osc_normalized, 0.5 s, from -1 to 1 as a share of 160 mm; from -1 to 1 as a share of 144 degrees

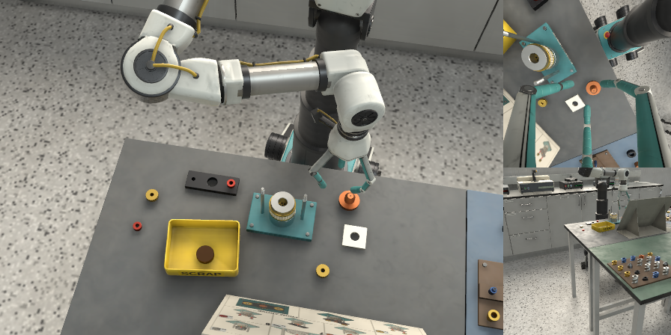R 293 96 894, 0 0 -100, -63 78 0, 61, tips 0 -37 200, 32 18 200, -32 18 199. Base. Camera 941 133 2065, -46 -17 -87, -33 94 -1

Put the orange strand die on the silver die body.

[-0.017, 0.102, -0.262, 0.000, 0.000, 0.000, 0.30, 0.000, 0.000, 0.000, 0.000, 0.000, 0.000, 0.000, 0.000, 0.000, 0.000, 0.000, 0.000]
